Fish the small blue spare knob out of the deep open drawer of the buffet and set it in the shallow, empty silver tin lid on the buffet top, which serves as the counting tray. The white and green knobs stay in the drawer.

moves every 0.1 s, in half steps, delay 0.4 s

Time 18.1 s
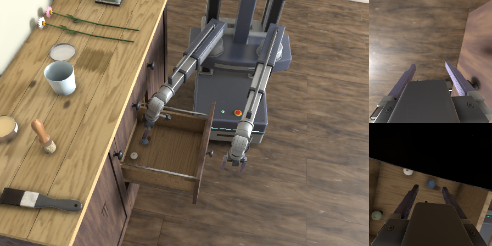C555 R462890507472596501504500600063e492829528 L574892455500600500400500508080e582829479

R491496508
hold
hold
hold
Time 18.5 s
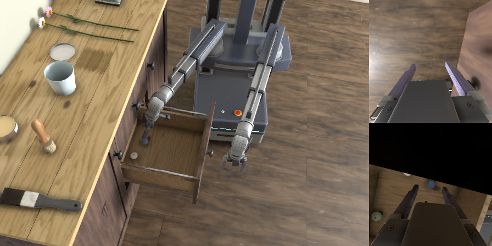C555 R461890507472596501504500600063e492829528 L574892455500600500400500508080e582829479

R500500500 L501500502
R500512500e500514500 L501512502e500514500
R500528500e501530502 L500528500e500530500
R501544502e498542501 L500544500e500542500
R501556502e496548501 L500556500e500548500
R501558502e494548502 L501560502e500548500
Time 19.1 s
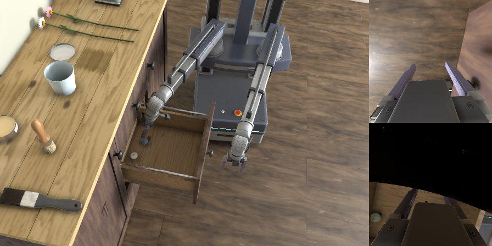C555 R460890508471596501504500600063e491830529 L574892455500600500400500508080e582830479

R500556500e496548501 L500558500e500548500
R500558500e498548501 L502560499e500548500
R500556500e500548500 L502558499e500548500
R500554500e501548502 L501558502e500548500
